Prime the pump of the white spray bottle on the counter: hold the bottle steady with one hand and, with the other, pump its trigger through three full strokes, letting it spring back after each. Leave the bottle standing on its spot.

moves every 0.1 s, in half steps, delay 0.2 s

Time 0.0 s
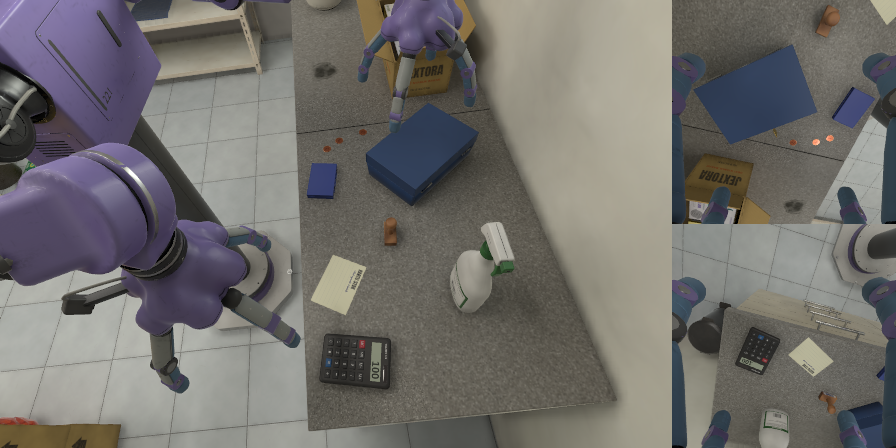C560 R449622286500600500542500591195t500390679i609500679m500609679r391500679 L528623395500600500458500409195t500610679i610500679m500390679r390500679

hold
Li503500499r497500499
Li513500495r487500495
Li523500489r477500489
Li529500483r471500483
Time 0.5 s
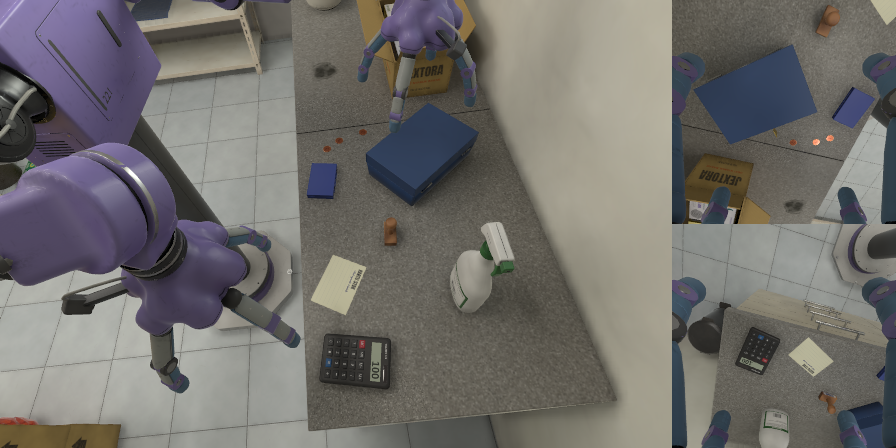C560 R449622286500600500542500591195t500390679i609500679m500609679r391500679 L528623395500600500458500409195t500610679i614500678m500390679r386500678

Li523500484r477500484
Li514500489r486500489
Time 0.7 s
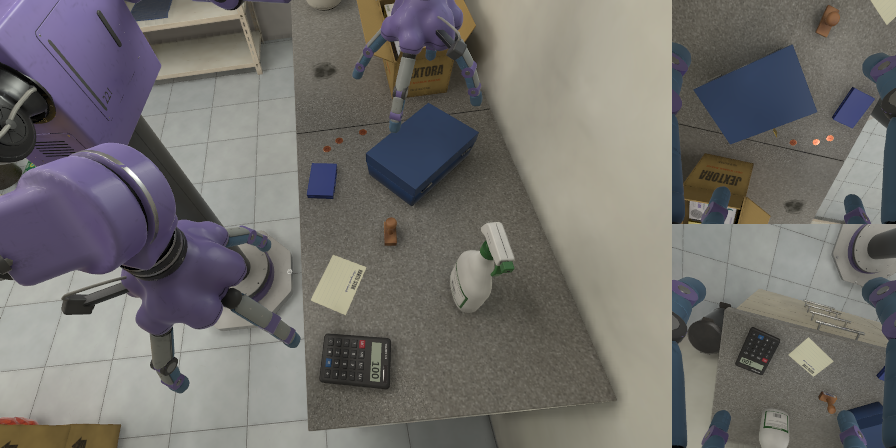C560 R449622286500600500542500591195t500390679i609500679m500609679r391500679 L528623395500600500458500409195t500610679i631500669m500390679r369500669

Li507500494r493500494
hold
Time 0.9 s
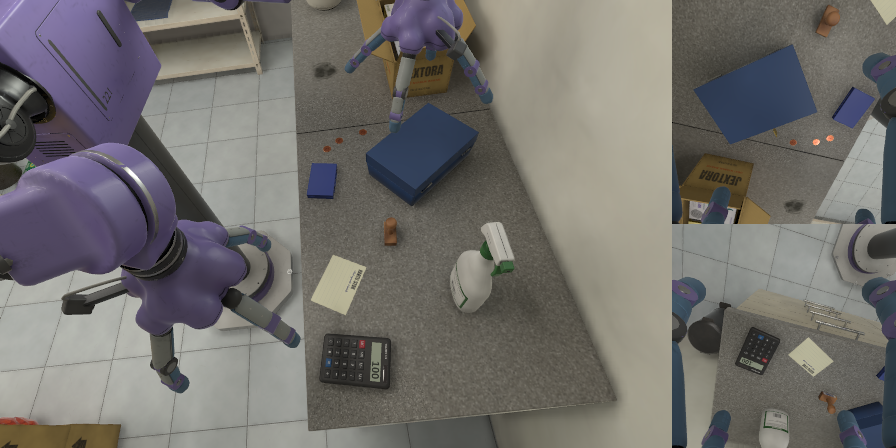C560 R449622286500600500542500591195t500390679i609500679m500609679r391500679 L528623395500600500458500409195t500610679i643500660m500390679r357500660

Rt500501500i499500500m500499500r501500500 Lt500499500m500501500
R504502500501498498500t500505500i495500500m500495500r505500500 L500500500500498500500t500488500m500512500
R509506499501496496500 L500498500497494501500m500512500
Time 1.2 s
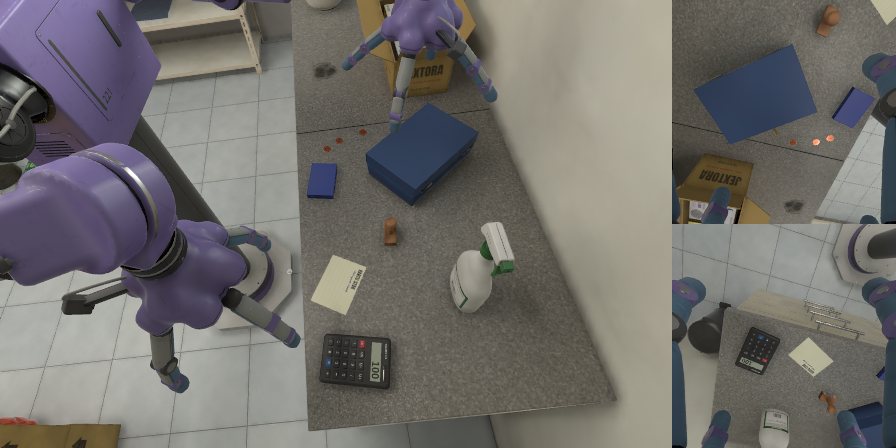C560 R449622286500600500542500591195t500390679i609500679m500609679r391500679 L528623395500600500458500409195t500610679i646500658m500390679r354500658

R520514499502490494500t500504500i496500500m500496500r504500500 L500496500497486503500t500489500m500511500
R530524499502484488500t500503500i497500500m500497500r503500500 L498494499495478502500t500494500m500511500
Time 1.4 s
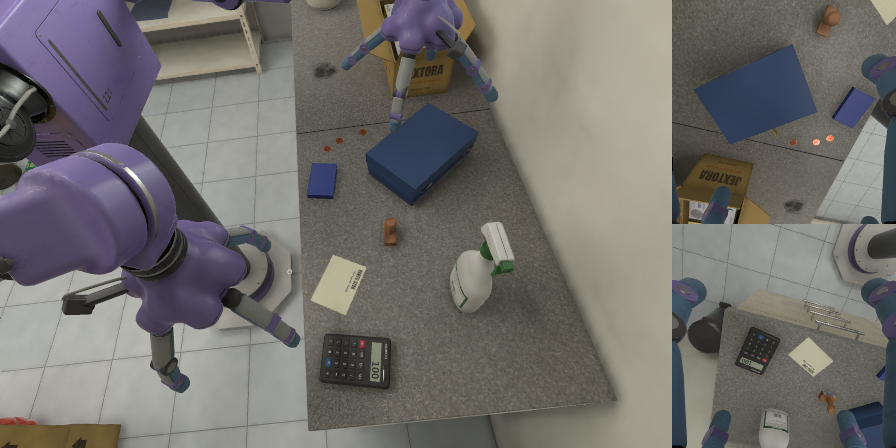C560 R449622286500600500542500591195t500392679i608500679m500608679r392500679 L528623395500600500458500409193t500606679i646500658m500393679r354500658

R541530499504478484500t500505501i491500502m500491502r509500502 L499490497492472503500t500495500m500511500
R552536498506474479500t500501500i499500500m500499500r501500500 L500490496490468505500t500495500m500511500
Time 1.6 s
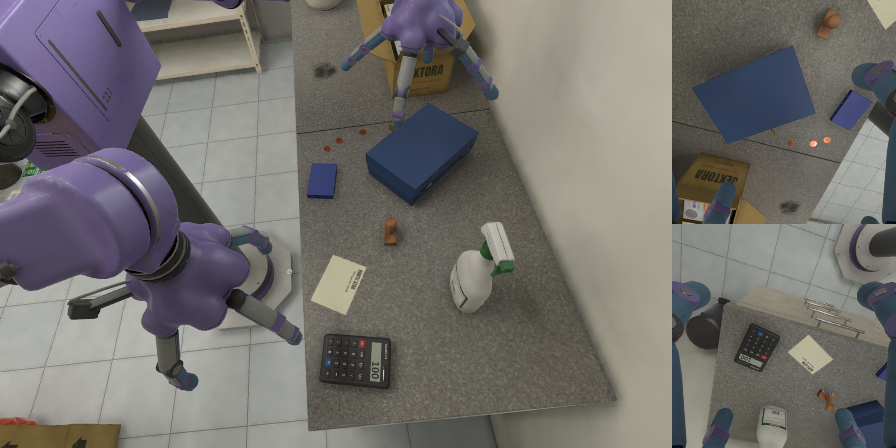C560 R451624285502600501539498592189t500396679i604500679m500604679r396500679 L528623395499600499462499407175t500597679i646500657m500402679r354500657

R556538500504474478500t500507501i488500502m500488502r512500502 L498488499489466506500t500494500m500511500
R557538502505474476500t500499499i501500499m500501499r499500499 L498488499491464507500t500493500m500511500
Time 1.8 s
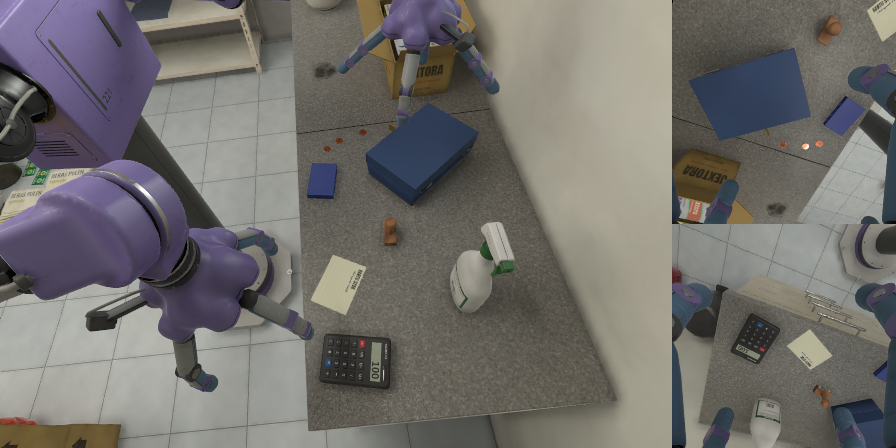C560 R455627285508600503531495595184t500398679i601500680m500601680r399500680 L528622395498600496472496404165t500594679i646500657m500409679r354500657

R557536502503474475500i504500499m500504499r496500499 L497488497491464507500t500492500m500511500
R558536505501474475500 L499486497491464507500t500492500m500511500
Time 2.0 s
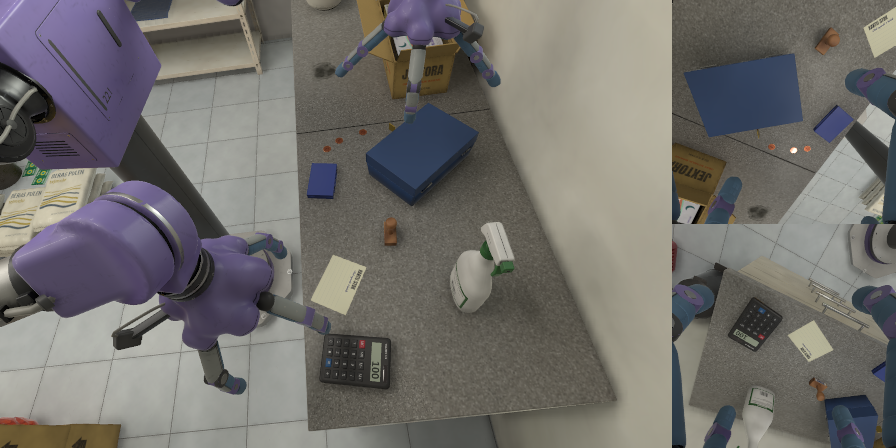C560 R461631285515599506521491597179t500400680i599500680m500599680r401500680 L528621395497600492484492402156t500591679i646500657m500415679r354500657

R557536507501474475500 L499488497490464509500t500492500m500512500
R558536510501476475500 L498486499492464510500t500492500m500511500
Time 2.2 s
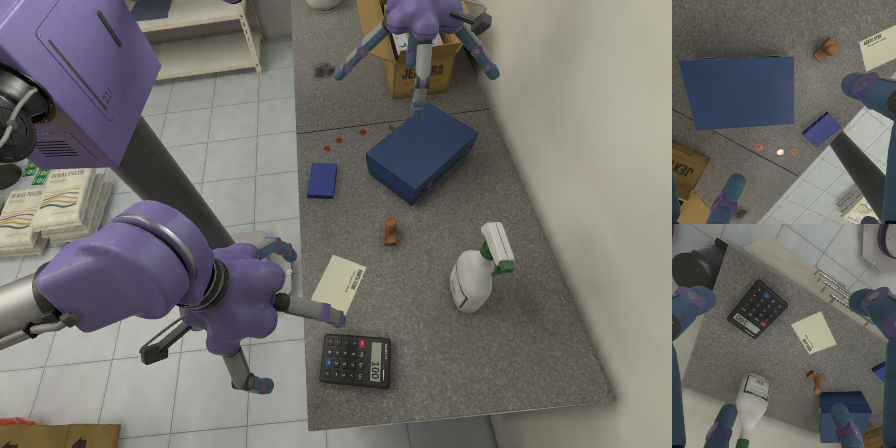C560 R468636286524597510509488599181t500399679i600500680m500600680r400500680 L527619394496599488501488401141t500584679i646500657m500424679r354500657

R558534510500476472500 L496486499492466510500t500492500m500505500
R558534511500476472500 L496484499492466510500t500492500m500504500
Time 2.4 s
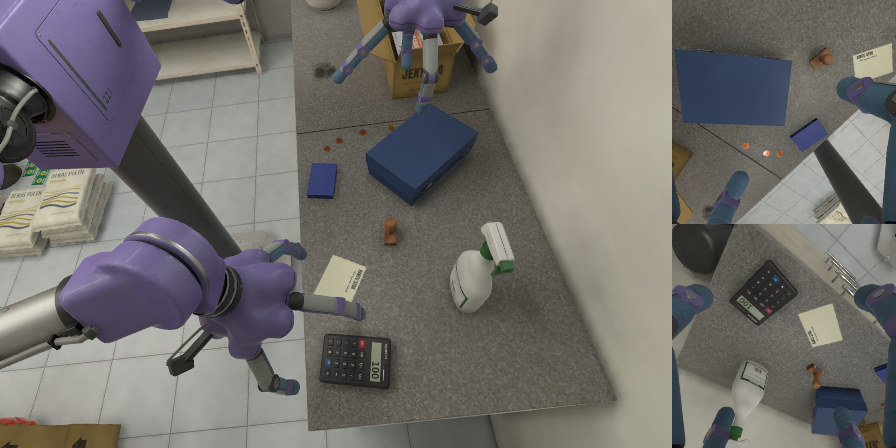C560 R474639287531594513498487599184t500398679i602500679m500602679r398500679 L527618394494598484515485402129t500579679i646500657m500431679r354500657

R555532513498478471500 L498484499491466512500t500492500
R554532514498480471500 L498484499491464512500t500499499m500505499
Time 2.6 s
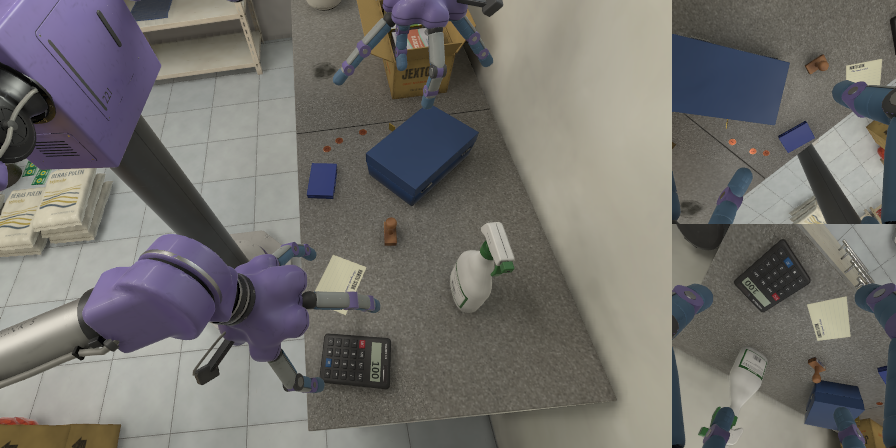C560 R481643288539591516488488599184t500398679i602500679m500602679r398500679 L527617393493598480527483405121t500574679i646500657m500434679r354500657

R554530514496480471500 L496484499491466514500t500491499i495500504m500517497r505500504
R554530516497480469500 L498484499492466514500t500495500i500500499m500500499r500501500
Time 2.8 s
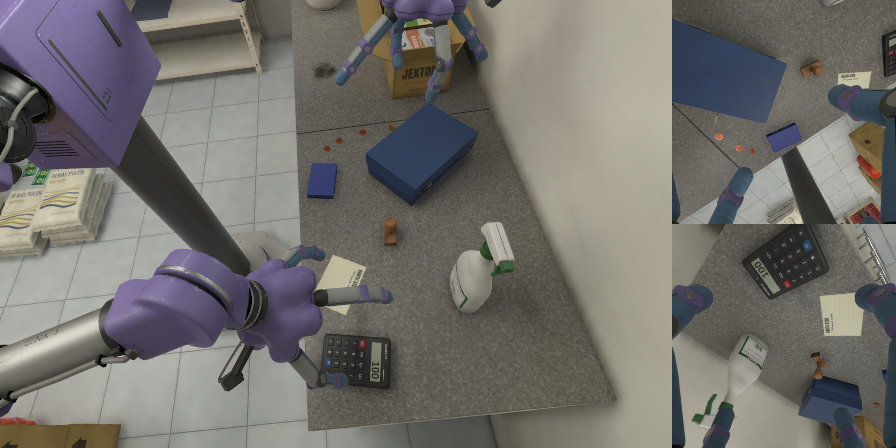C560 R485645289545588518481489598184t500398679i602500679m500602679r398500679 L527615393492597477537482409116t500571679i646500657m500435679r354500657

R551530517495482468500 L498482499492466514500i501500499m500496501r499500499
R549528517493484467500 L496482500492466514500t500499500
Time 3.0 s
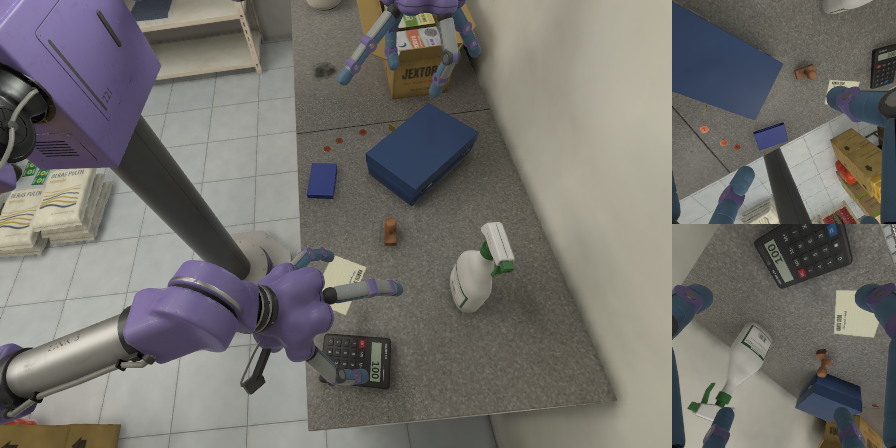C560 R492649291554582522471494595184t500398679i602500679m500602679r398500679 L526613393490596472552481417103t500567679i644500659m500444678r356500659

R549528519492486469500 L497482501492466514500
R547526518491486469500 L498482499494466517500
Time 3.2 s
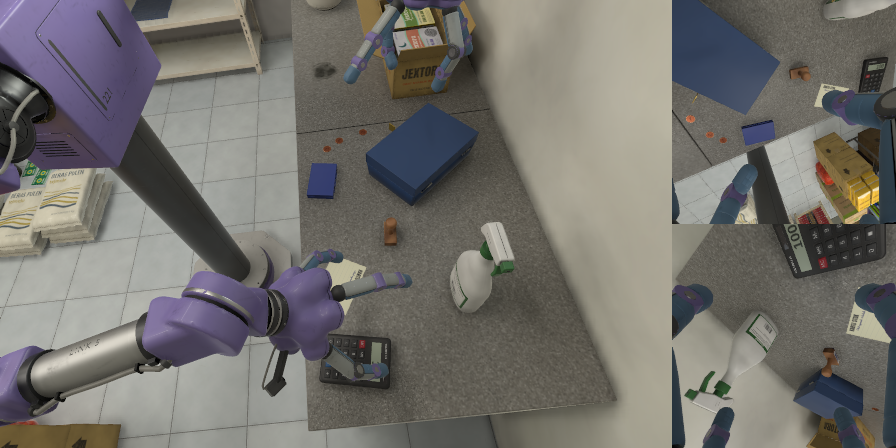C560 R498652293561576524464499593184t500398679i602500679m500602679r398500679 L526611393489594468563482424106t500564679i645500658m500439678r355500658

R543524521491488467500 L496480500494468517500
R543524521491490467500 L496480500494468517500
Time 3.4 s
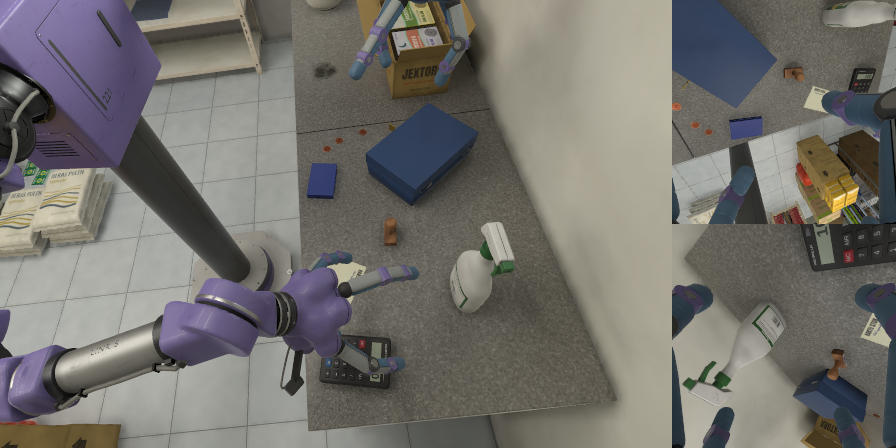C560 R502654294566571525460504592184t500398679i602500679m500602679r398500679 L526610393489593466570483431107t500564679i646500657m500437679r354500657

R541524522489490468500 L497480501494468517500
R539524521487492467500 L497480501495468519500
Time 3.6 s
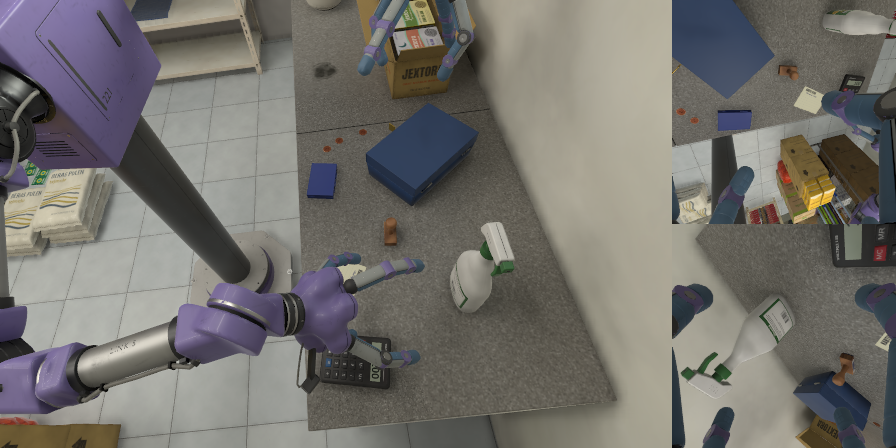C560 R508656297574562527456514589185t500398679i602500679m500602679r398500679 L525607393487591461581487443107t500564679i646500657m500437679r354500657

R534522522487494467500 L495478502495468519500
R532522523487496467500 L495478502495468519500
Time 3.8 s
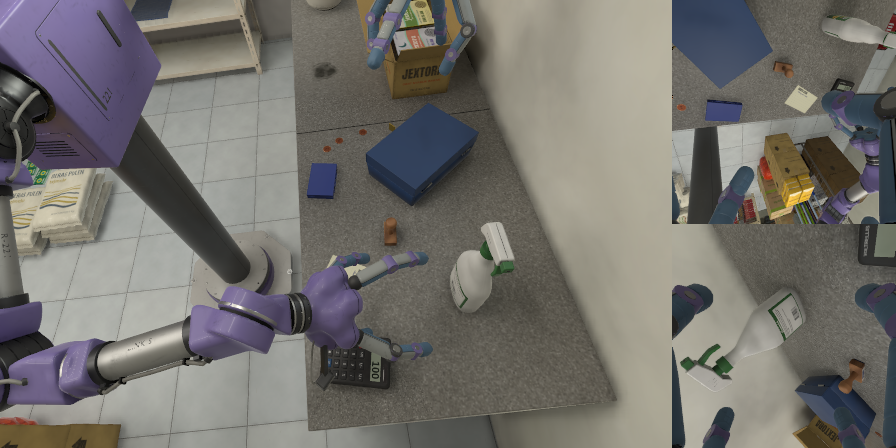C560 R511658298578556527455521587185t500398679i602500679m500602679r398500679 L525605392486590459586490450107t500564679i646500657m500437679r354500657

R529520524485498466500 L497478503495468519500
R527520525484498468500 L497478503494470521500
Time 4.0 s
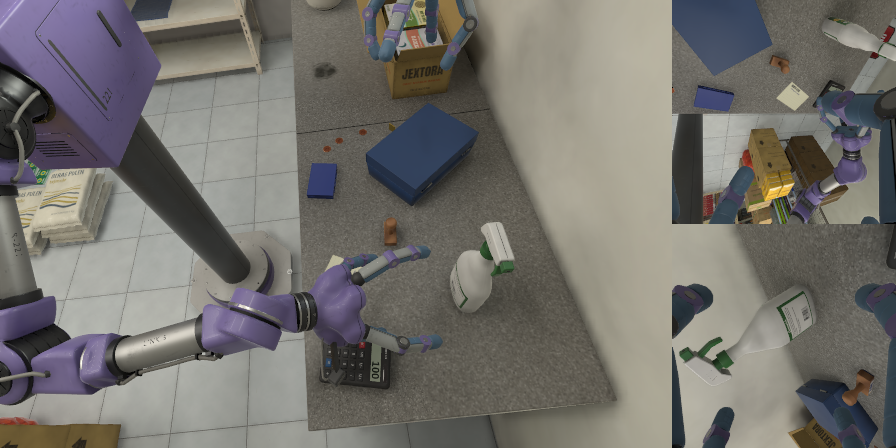C560 R515660300584548527456530584185t500398679i602500679m500602679r398500679 L524603392485588455592496461107t500564679i646500657m500437679r354500657

R522518526484500468500 L495476502494470521500
R520518527484504470500 L495476502496470522500
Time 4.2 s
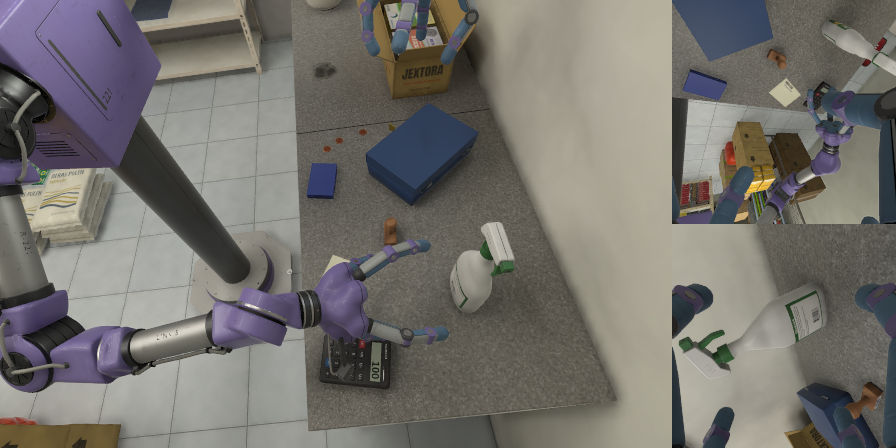C560 R519662304589537525460542581185t500398679i602500679m500602679r398500679 L524600393484586451597504475108t500564679i646500657m500437679r354500657

R517516528482506469500 L494476504496472522500
R513514527481506471500 L494476504495472524500
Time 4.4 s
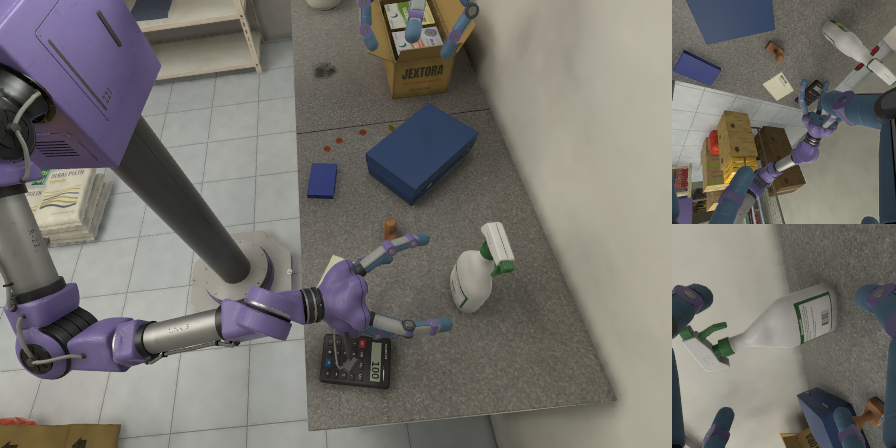C560 R521663305592530524463549579185t500398679i602500679m500602679r398500679 L524598393483584449598509483108t500564679i646500657m500437679r354500657

R510514523484506475500 L496480505496476522500
R507510520486506480500 L497482503495480518500
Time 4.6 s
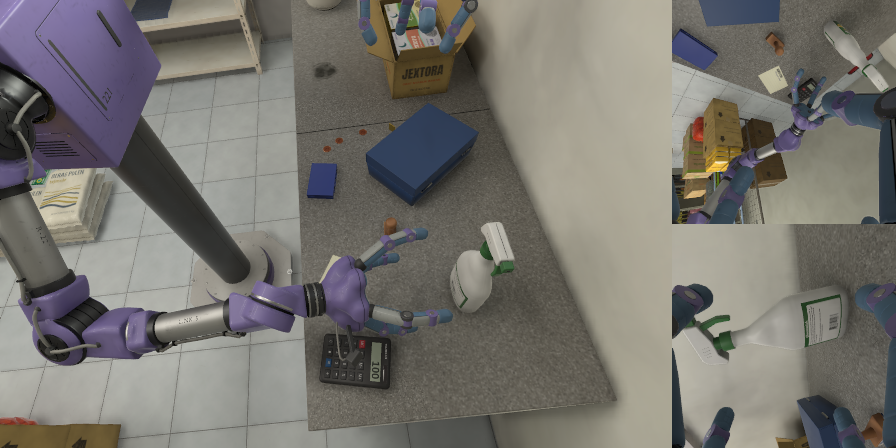C560 R523665308595522520470558576185t500398679i602500679m500602679r398500679 L523595393482582446598517493108t500564679i646500657m500437679r354500657

R504506517491506486500 L497486503498486512500
R502504511493504491500 L497492501499490508500
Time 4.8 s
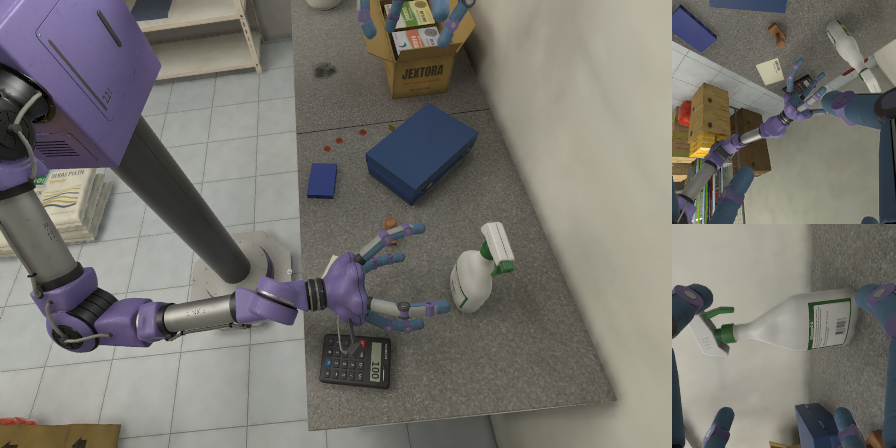C560 R524666311598512517479566572185t500398679i602500679m500602679r398500679 L522593393480579442596527504108t500564679i646500657m500437679r354500657

R500504504498502495500
L500500500499498502500
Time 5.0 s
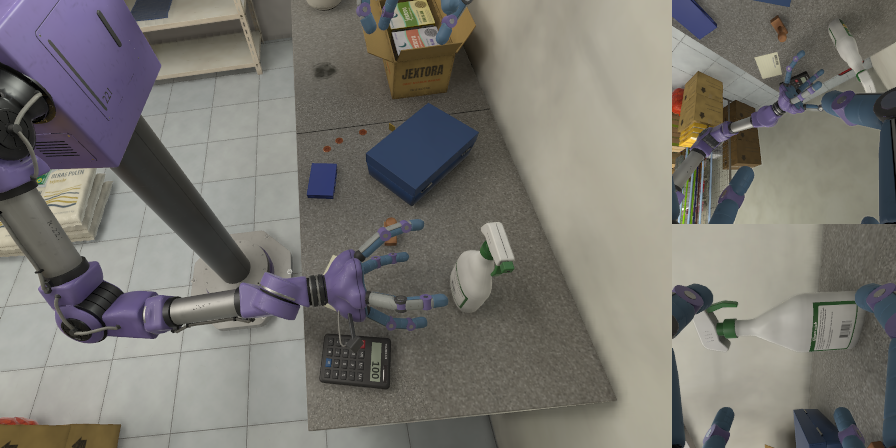C560 R525666313599508514484570570185t500398679i602500679m500602679r398500679 L522591394480578441595530508108t500564679i646500657m500437679r354500657

R500500500
R500500500500500500500
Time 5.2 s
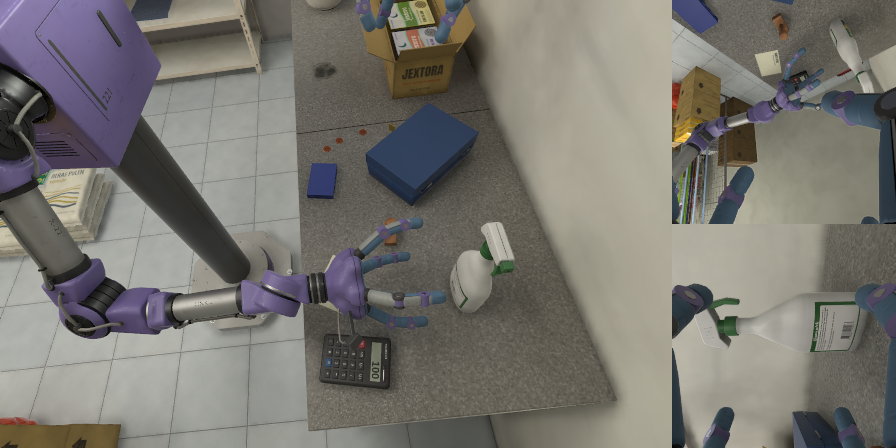C560 R525667313599507514485571569185t500398679i602500679m500602679r398500679 L522591394480578440594531510108t500564679i646500657m500437679r354500657

hold
R502502501
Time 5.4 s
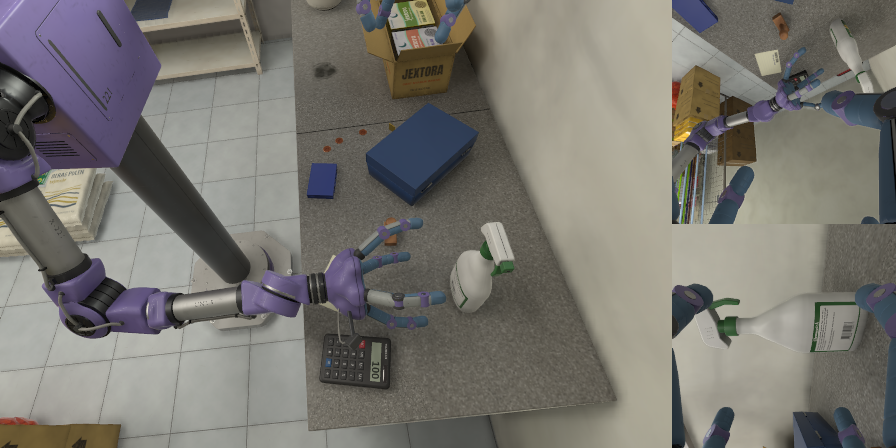C560 R525667313599507514485571569185t500398679i602500679m500602679r398500679 L522591394480578440594532510108t500564679i646500657m500437679r354500657

R510504502500502500500
R524510505500504500500
R542518508500506500500
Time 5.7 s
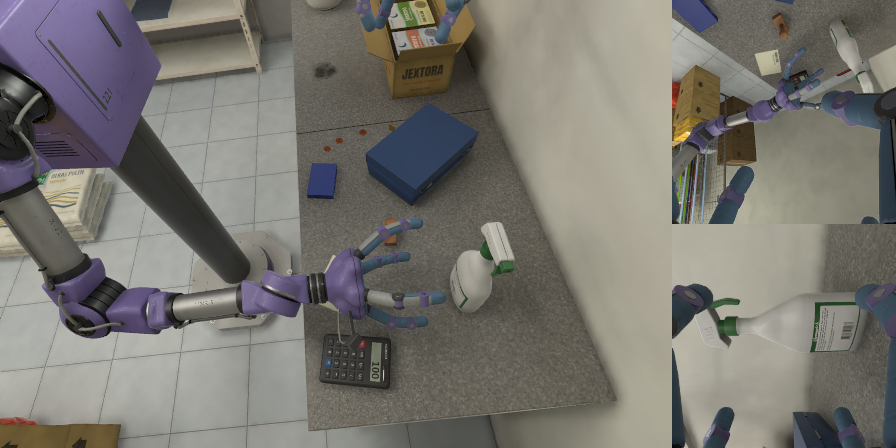C560 R525667313599507514485571569185t500398679i602500679m500602679r398500679 L522591394480578440594532510108t500564679i646500657m500437679r354500657

R557524509500508500500
R565530508500510500500
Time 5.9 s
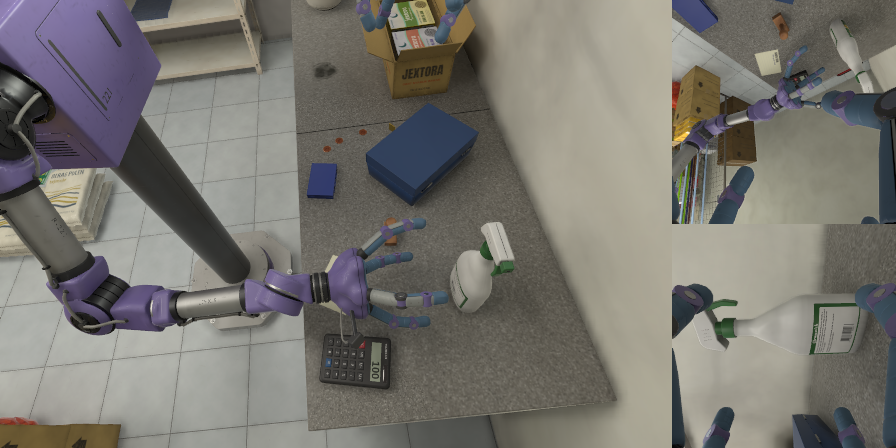C560 R528668313599507512487571570185t500398679i602500679m500602679r398500679 L522591394480578440594532510108t500564679i646500657m500437679r354500657

R570530508500508500500
R570530508
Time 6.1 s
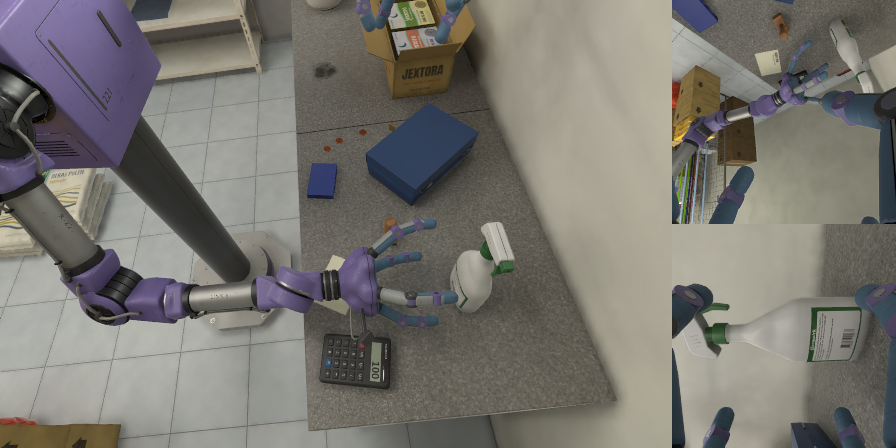C560 R535671314599507509489571570185t500398679i602500679m500602679r398500679 L522591394480578440594532510108t500564679i646500657m500437679r354500657

R566528506t500503501
R556524504t500508501i493500501m500493501r507500501
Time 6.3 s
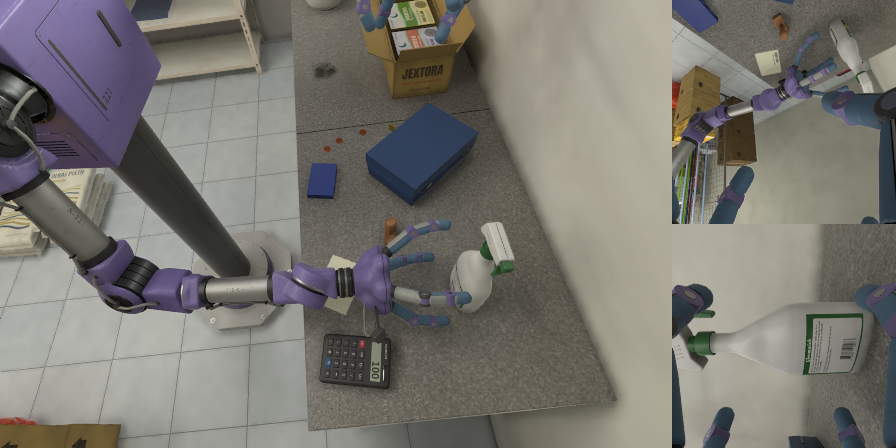C560 R542674315600506507491571570185t500398679i602500679m500602679r398500679 L522591394480578440594532510108t500564679i646500657m500437679r354500657

R546518503t500505500i496500500m500496500r504500500
R530514501
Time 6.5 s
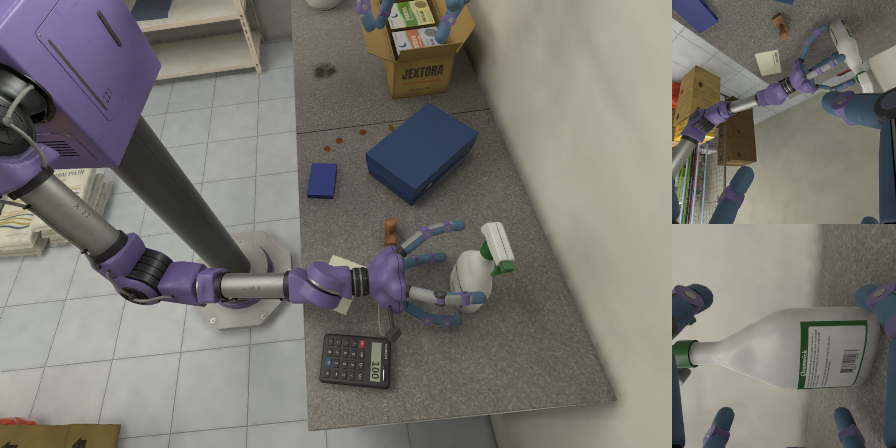C560 R549677315600506507491571570183t500400679i602500679m500602679r398500679 L522591394480578440594532510108t500564679i646500657m500437679r354500657

R518510498t500500499i498500499m500498499r502500499
R509510499t500501500i497500499m500497499r503500499
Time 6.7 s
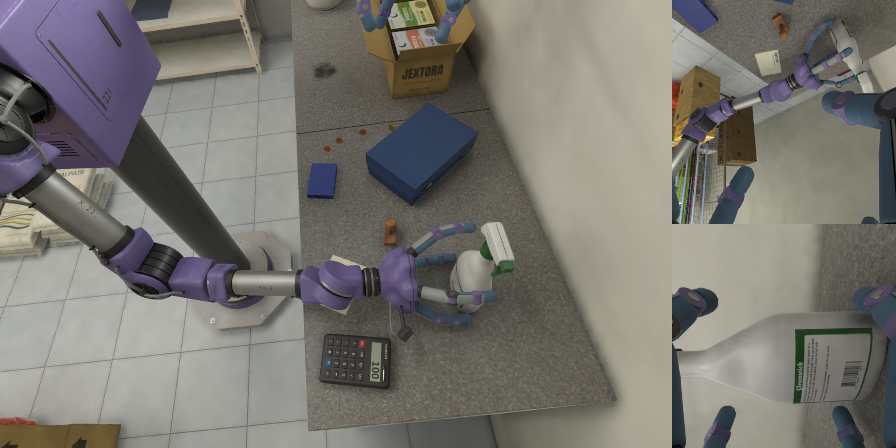C560 R552678316600506507491571570174t500404679i598500680m500598680r402500680 L522591394480578440594532510108t500564679i646500657m500437679r354500657

R504510500t500502500i496500499m500496499r504500499
R500510500t500503500i496500500m500496500r504500500
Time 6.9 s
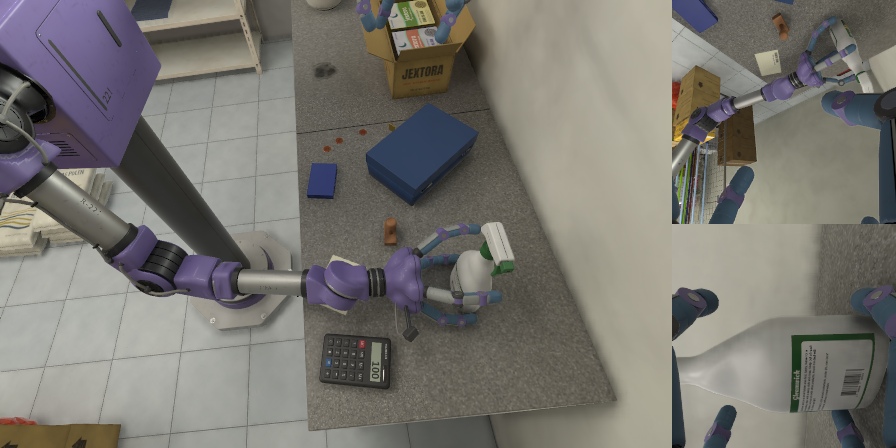C560 R554679315600507507491571570173t500404679i597500679m500597679r403500679 L522591394480578440594532510108t500564679i646500657m500437679r354500657

R498510499t500503500i495500500m500495500r505500500
R500510500t500503500i494500500m500494500r506500500
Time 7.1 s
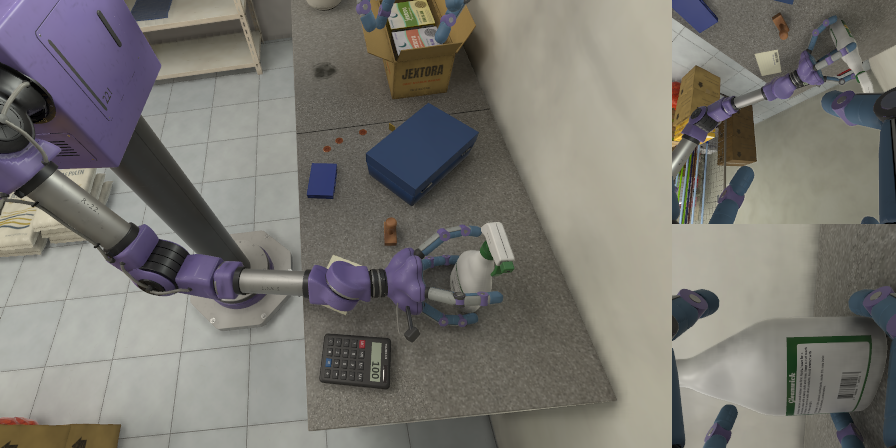C560 R555680316600507507491571570169t500405679i594500679m500594679r406500679 L522591394480578440594532510108t500564679i646500657m500437679r354500657

R500508500t500503500
Rt500503500
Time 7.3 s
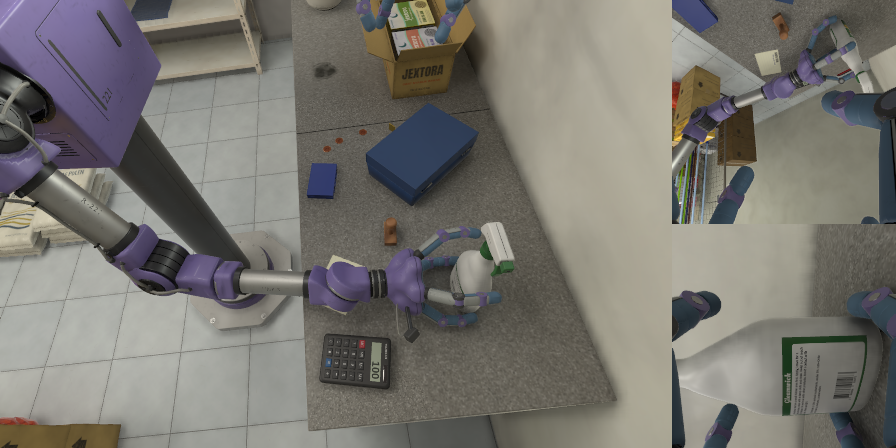C560 R554681316600507507491571570166t500407679i592500679m500592679r408500679 L522591394480578440594532510108t500564679i646500657m500437679r354500657

Rt500503500
Rt500501501i495500501m500495501r505500501
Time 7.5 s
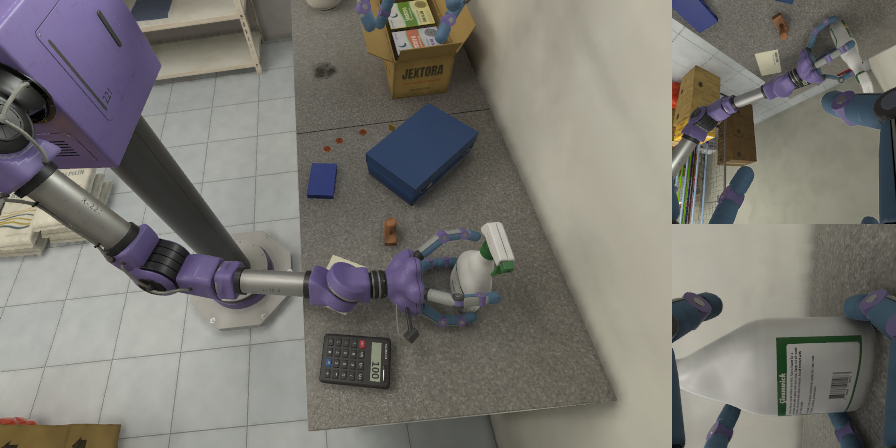C560 R554682316600507506491571570160t500409679i589500679m500589679r411500679 L522591394480578440594532510108t500564679i646500657m500437679r354500657

Rt500508501i484500501m500484501r516500501
Rt500518500i470500499m500471499r529500499
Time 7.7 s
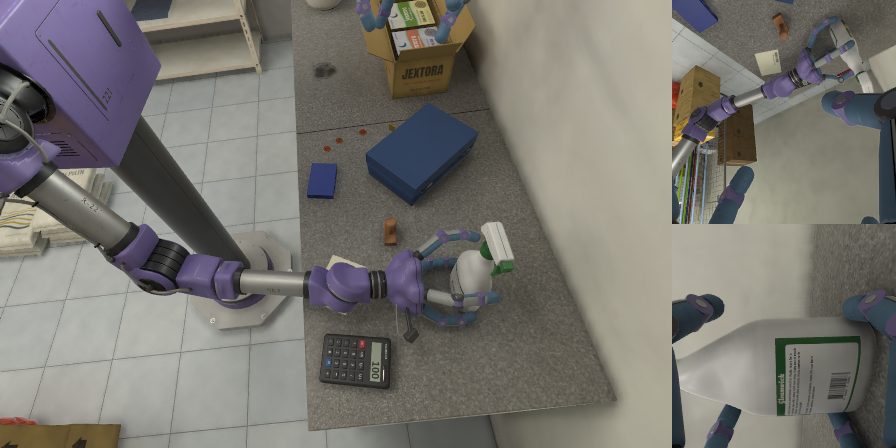C560 R554682316600507506491571570157t500411679i588500679m500588679r412500679 L522591394480578440594532510108t500564679i646500657m500437679r354500657

Rt500525499i460501496m500460496r538500496
Rt500519499r528500496
